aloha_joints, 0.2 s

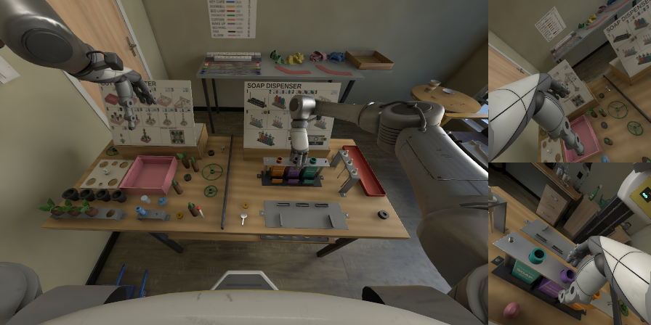R joints 75 42 -92 54 -63 101 25, 606 -232 133, -1 2 -100, -100 4 1, 61, tips 12 12 134, 26 89 135, 7 89 135, -11 44 71. L joints 61 80 -30 118 -103 89 -130, 538 286 425, 0 0 -100, -100 0 0, 104, tips 9 10 133, 25 -112 135, 6 -113 135, -11 -113 131. Torso joints 793. Base. Head 0 50. Camera 134 1 687, 64 0 -77, 0 -100 0
[1.070, 1.401, -0.520, 2.056, -1.801, 1.554, -2.276, 1.00, 0.009, 0.010, 0.133, 0.025, -0.112, 0.135, 0.006, -0.113, 0.135, -0.011, -0.113, 0.131, 1.306, 0.725, -1.599, 0.936, -1.106, 1.758, 0.440, 0.59, 0.012, 0.012, 0.134, 0.026, 0.089, 0.135, 0.007, 0.089, 0.135, -0.011, 0.044, 0.071, 0.793, 0.000, 0.000, 0.000, 0.001, 0.874]

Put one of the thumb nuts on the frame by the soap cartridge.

[1.070, 1.403, -0.520, 2.057, -1.801, 1.554, -2.276, 1.00, 0.009, 0.010, 0.133, 0.025, -0.112, 0.135, 0.006, -0.113, 0.135, -0.011, -0.113, 0.131, 1.361, 0.761, -1.612, 0.994, -1.068, 1.782, 0.472, 0.59, 0.013, 0.012, 0.134, 0.026, 0.089, 0.135, 0.007, 0.090, 0.135, -0.011, 0.044, 0.071, 0.793, 0.000, 0.000, 0.000, 0.002, 0.873]
